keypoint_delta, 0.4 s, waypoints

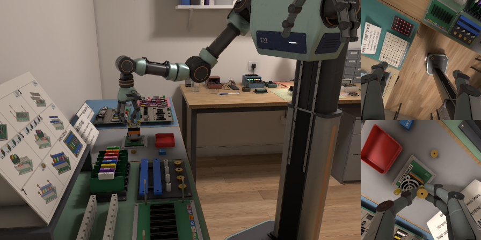R -219 415 1186, 0 100 0, -68 0 -73, 12, tips 0 -15 145, 12 15 146, -12 14 146. L 271 31 625, 0 100 0, -48 0 88, 126, tips 0 75 145, 12 -74 147, -12 -74 147. Base. Camera 526, 0 33 94, 100 0 0

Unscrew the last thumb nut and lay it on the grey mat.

R498499500475500497526500504t500510496i500493497m500493497 L500500500 B500500500
